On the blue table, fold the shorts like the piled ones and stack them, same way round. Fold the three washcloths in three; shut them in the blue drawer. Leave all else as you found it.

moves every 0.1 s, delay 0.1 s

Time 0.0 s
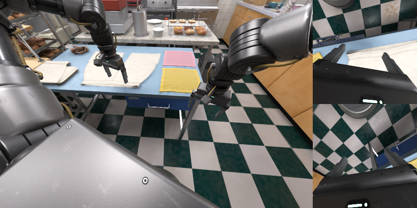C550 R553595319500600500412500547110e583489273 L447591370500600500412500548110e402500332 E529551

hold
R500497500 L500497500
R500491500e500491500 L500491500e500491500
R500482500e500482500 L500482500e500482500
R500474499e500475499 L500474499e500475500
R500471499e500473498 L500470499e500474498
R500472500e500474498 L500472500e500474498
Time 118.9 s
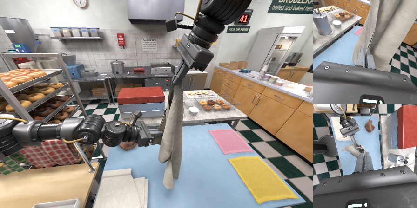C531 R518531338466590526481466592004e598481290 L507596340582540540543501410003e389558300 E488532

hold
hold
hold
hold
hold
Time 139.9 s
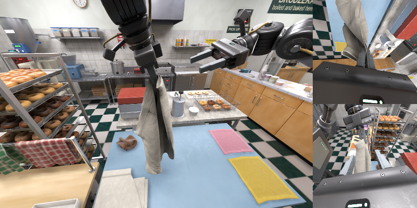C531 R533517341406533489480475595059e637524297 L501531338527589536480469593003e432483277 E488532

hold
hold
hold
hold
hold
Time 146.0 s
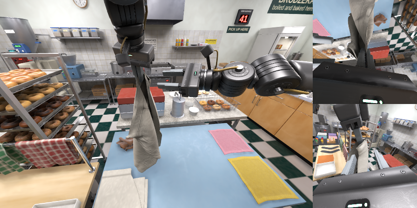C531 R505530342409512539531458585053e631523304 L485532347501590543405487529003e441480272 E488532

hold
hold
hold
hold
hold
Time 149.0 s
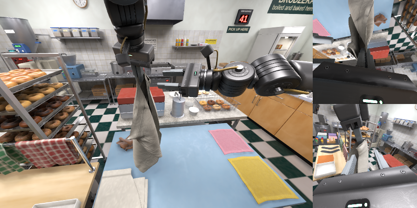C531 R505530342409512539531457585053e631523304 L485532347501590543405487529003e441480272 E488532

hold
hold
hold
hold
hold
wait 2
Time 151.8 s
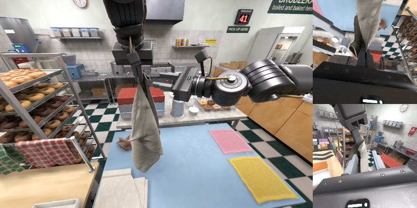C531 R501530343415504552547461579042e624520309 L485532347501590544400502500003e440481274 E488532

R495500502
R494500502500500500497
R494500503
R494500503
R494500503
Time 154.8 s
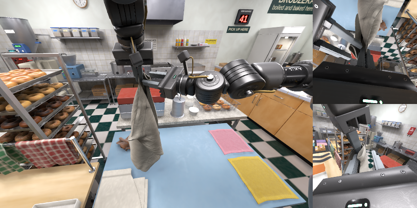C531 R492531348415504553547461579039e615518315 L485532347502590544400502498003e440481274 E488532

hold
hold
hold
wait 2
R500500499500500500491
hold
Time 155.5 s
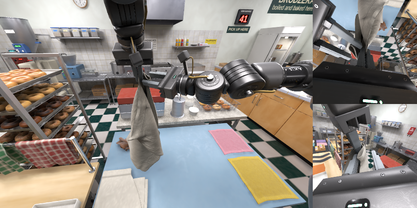C531 R492531348415504553547461579039e615518315 L485532347502590544400502498003e440481274 E488532

R500499500
R499499500
R499499500500500500492
hold
R499500500500500500489
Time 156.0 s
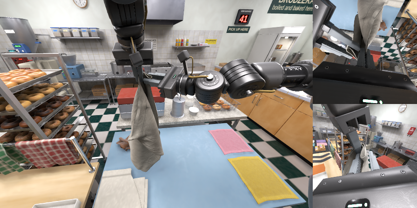C531 R492530348415504553548462579022e615518315 L485532347501590544400502498003e440481274 E488532

hold
R499500500500500500494
R498500501500500500494
R497500501
hold
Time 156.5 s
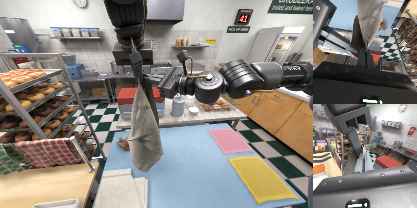C531 R491531349415504553547462579003e614518316 L485532347501590544400502498003e440481274 E488532

hold
hold
hold
hold
hold
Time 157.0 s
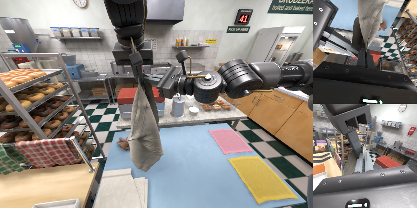C531 R491531349415504553547462579003e614518316 L485532347501590544400502498003e440481274 E488532

hold
hold
hold
hold
hold
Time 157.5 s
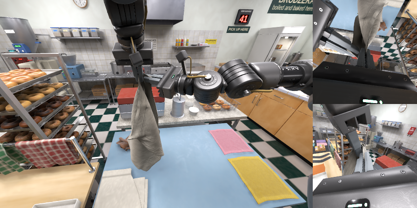C531 R491531349415504553547462579003e614518316 L485532347501590544400502498003e440481274 E488532

hold
hold
hold
hold
hold
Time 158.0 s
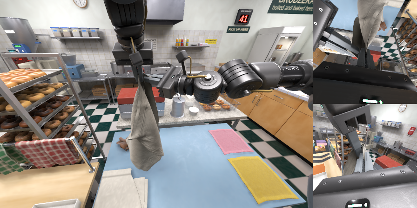C531 R491531349415504553547462579003e614518316 L485532347501590544400502498003e440481274 E488532

hold
hold
hold
hold
hold
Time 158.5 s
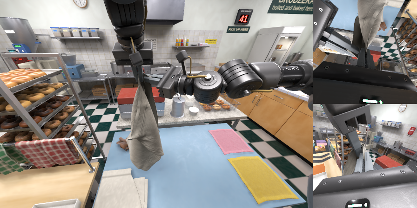C531 R491531349415504553547462579003e614518316 L485532347501590544400502498003e440481274 E488532

hold
hold
hold
hold
hold
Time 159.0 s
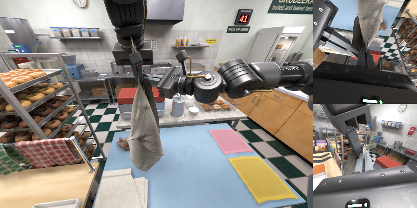C531 R491531349415504553547462579003e614518316 L485532347501590544400502498003e440481274 E488532

hold
hold
hold
hold
hold
hold
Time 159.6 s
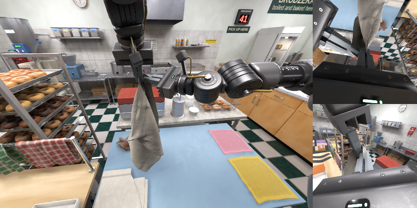C531 R491531349415504553547462579003e614518316 L485532347501590544400502498003e440481274 E488532

hold
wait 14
R500500500500500500510
hold
hold
hold
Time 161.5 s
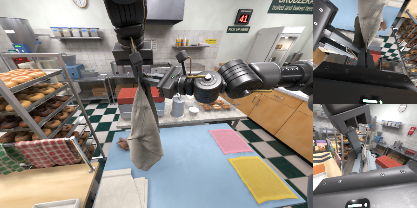C531 R491531349415504553547462579014e614518316 L485532347501590544400502498003e440481274 E488532

R500499499500500500493
R500499499500500500493
hold
R500500499500500500495
hold
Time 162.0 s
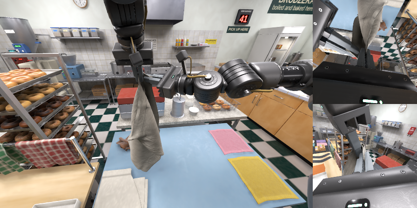C531 R491531349415504553547462579003e614518316 L485532347502590544400502498003e440481274 E488532

hold
hold
hold
hold
hold
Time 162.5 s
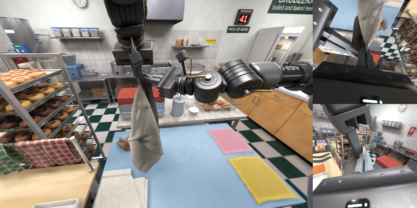C531 R491531349415504553547462579003e614518316 L485532347501590544400502498003e440481274 E488532

hold
hold
hold
hold
hold
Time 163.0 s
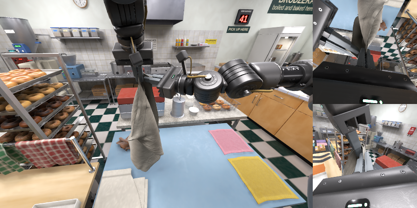C531 R491531349415504553547462579003e614518316 L485532347501590544400502498003e440481274 E488532

hold
hold
hold
hold
hold
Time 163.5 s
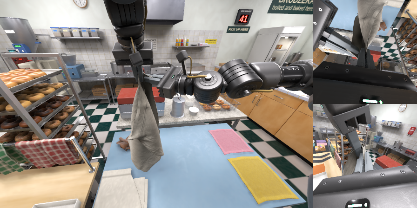C531 R491531349415504553547462579003e614518316 L485532347502590544400502498003e440481274 E488532

hold
hold
hold
hold
hold
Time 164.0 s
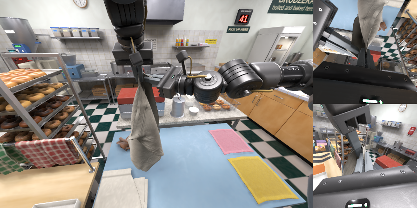C531 R491531349415504553547462579003e614518316 L485532347502590544400502498003e440481274 E488532

hold
hold
hold
hold
hold
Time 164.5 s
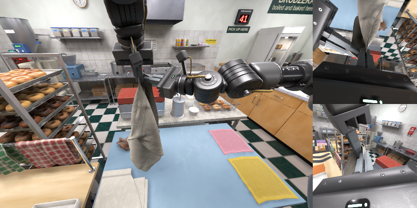C531 R491531349415504553547462579003e614518316 L485532347501590544400502498003e440481274 E488532

hold
hold
hold
hold
hold
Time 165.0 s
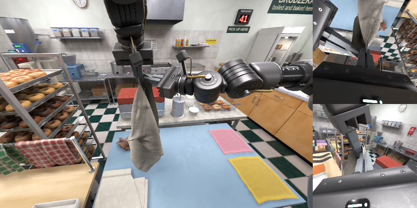C531 R491531349415504553547462579003e614518316 L485532347501590544400502498003e440481274 E488532

hold
hold
L499499499500500500510
L498499499500500500511
L497498499
L497497498500500500503
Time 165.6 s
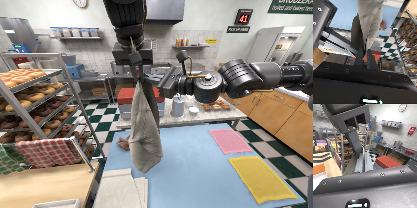C531 R491531349415504553548462579003e614518316 L485532347501590543400502499014e439480274 E488532

R500500498 L496489494
R502500497 L496480490500500500503
R504499496 L495474487e503487479
R506498496 L494476487500501499504e501486477
R506498496499500499500 L492485490501506499500e486490483
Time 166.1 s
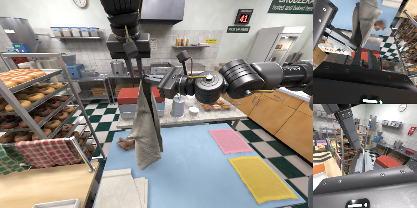C531 R492531348415504553547462579003e616518315 L483524343502590543400503499024e440476267 E489532

R506498498498499498500 L490494495502511498503e470496493
R505498500497498497500 L487500499503515497500
R504498501496497497500 L484503500503516496504
R505498500496497497500 L483505499503516497500
R507497499496498498500 L483505498503516497504
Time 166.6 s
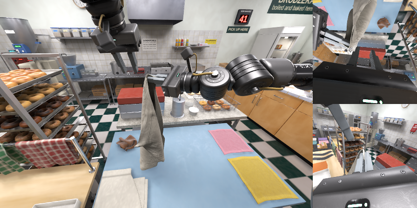C531 R495530348414510550543463582003e619516311 L478523342514588545402506519031e422476265 E488532

R509496499497498498500 L485504497503516497500
R510496499497498498500 L485505496502516497504
R509496499496497497500 L484506497502516497500
R508497500496497497500 L482508499502516497503
R508496501496498497500 L483508499503516496500
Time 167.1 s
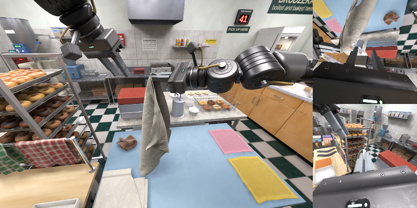C531 R499529348413517546538467586003e623516308 L470526341530585543411509545042e403482265 E488532

R508497500497498497500 L484509498503516497504e469515497
R509496499497498497500 L486508497503516497500e472515497
R509497499496497498500 L487509497503516497504e475515499
R510496499496497498500 L490509498502516497500
R509497500496497497500 L491511499503516496503
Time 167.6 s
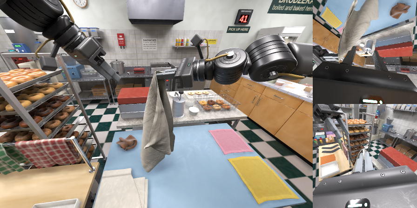C531 R503528348412524541533470589003e626516305 L462530340546581537427510568050e390490265 E488532

R509497501497498497500 L493513499505514494500
R509498500496498497500 L493514497507511491500
R509497499496497497500 L494517494508509489500
R509496498496497497500 L494520491508508488505
R510497499496497497500 L496523488508508488500
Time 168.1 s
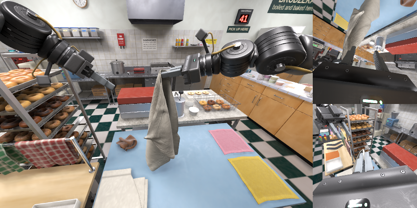C531 R508527348412531535528474593003e628516302 L459537338563570534444511582058e374504264 E488532

R511497499496497497500e503496493 L496526488508509488503
R511497500496497497500 L497528488508509488500
R511497500496497496500 L497530488508509488503e472541492
R511498500496498496500 L497532487508509488500e475540491
R510497499496498497500 L497533487508509488503
